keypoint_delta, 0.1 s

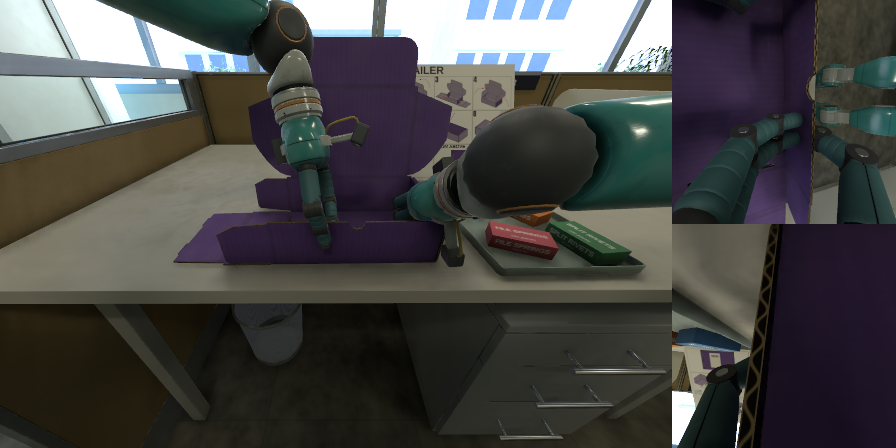R 143 190 345, 5 60 80, -99 11 -2, 5, tips 0 -9 143, 12 13 145, -12 12 145. L -14 178 266, 21 93 -31, -5 -30 -95, 0, tips 0 25 144, 12 11 140, -12 11 140. Base. Head 0 32. Camera 224, 0 53 85, 100 0 0

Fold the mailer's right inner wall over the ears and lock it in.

R499515499499493505509493505t500507497i500494499m500494498 L500501501499499498499499498t500481493i500507496m500509494
